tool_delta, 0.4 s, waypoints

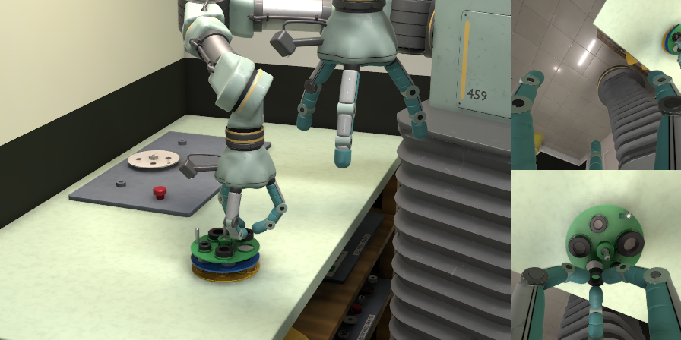R -21 564 1246, 0 100 0, 39 0 92, 18, tips 0 -17 133, 15 9 133, -15 8 133. L 115 308 963, 0 100 0, -70 0 72, 142, tips 0 82 147, 71 -41 147, -71 -41 147. Base. Camera 1430, 0 34 94, 100 1 0

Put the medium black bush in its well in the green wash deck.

R500498506500500500485t500506497i493496496m507496496 L500500500 B500500500
